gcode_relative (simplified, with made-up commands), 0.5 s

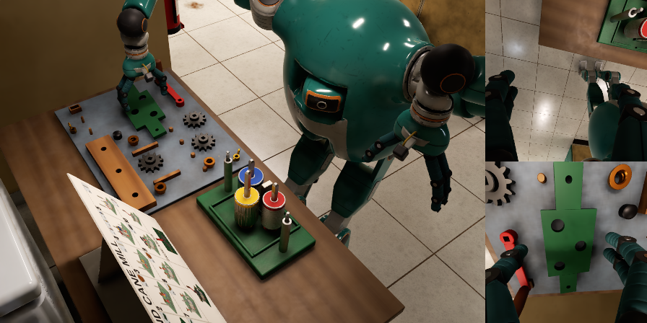R 387 -412 87, 0 0 -100, 98 -19 0, 102, tips 0 -60 146, 12 59 147, -12 59 147. L 323 332 306, 0 0 -100, 0 -100 0, 126, tips 0 75 145, 12 -74 147, -12 -74 147. Base. Camera 926 521 928, -49 -48 -73, -72 70 2

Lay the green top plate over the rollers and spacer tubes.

T1 G91 G1 X-2.1 Y-20.5 Z-6.9 A0.1 B0.1 C-2.4 S102.3
